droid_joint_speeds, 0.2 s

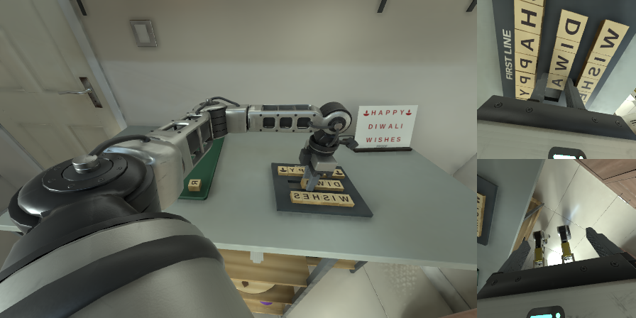R joints 103 36 -80 108 -74 104 -105, 386 -116 184, 0 0 -100, 0 -100 0, 110. L joints 80 43 -79 93 -97 95 6, 481 210 34, 0 1 -100, -68 -73 -1, 33. Torso joints 343. Base. Head 52 37. Camera 93 68 390, 49 63 -61, 79 -62 0

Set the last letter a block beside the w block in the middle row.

[0.00, 0.00, 0.00, 0.00, 0.00, 0.00, 0.00, 0.00, 0.00, 0.01, 0.00, 0.01, 0.00, 0.00, 0.00, 0.60, 0.000, 0.000, 0.000, 0.00, 0.00, 0.00]
